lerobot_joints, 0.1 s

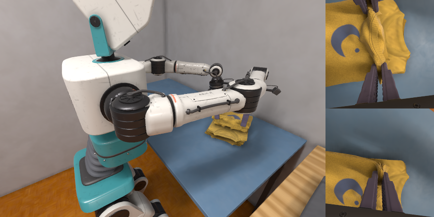R joints 89 16 -93 41 -88 87 90, 636 -198 95, 1 0 -100, -91 -42 -1, 10. L joints 87 -7 -90 44 -90 79 -15, 579 -76 95, 7 -16 -98, -91 -41 0, 9. Torso joints 330. Base. Camera -33 -520 555, 44 75 -50, 85 -52 -4
{"right_j1.pos": 88.9, "right_j2.pos": 15.9, "right_j3.pos": -92.7, "right_j4.pos": 40.7, "right_j5.pos": -88.4, "right_j6.pos": 86.8, "right_j7.pos": 90.1, "right_grip.pos": 8, "left_j1.pos": 87.2, "left_j2.pos": -6.9, "left_j3.pos": -90.0, "left_j4.pos": 44.0, "left_j5.pos": -89.8, "left_j6.pos": 78.6, "left_j7.pos": -15.0, "left_grip.pos": 7, "t1.pos": 329.8, "forward.pos": 0.0, "left.pos": 0.0, "turn_left.pos": 0.0}

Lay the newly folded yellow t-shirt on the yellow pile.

{"right_j1.pos": 88.6, "right_j2.pos": 16.1, "right_j3.pos": -92.8, "right_j4.pos": 41.1, "right_j5.pos": -88.4, "right_j6.pos": 86.6, "right_j7.pos": 90.2, "right_grip.pos": 3, "left_j1.pos": 86.9, "left_j2.pos": -6.8, "left_j3.pos": -90.1, "left_j4.pos": 44.0, "left_j5.pos": -89.7, "left_j6.pos": 78.4, "left_j7.pos": -15.0, "left_grip.pos": 2, "t1.pos": 329.8, "forward.pos": 0.1, "left.pos": 0.0, "turn_left.pos": 0.0}
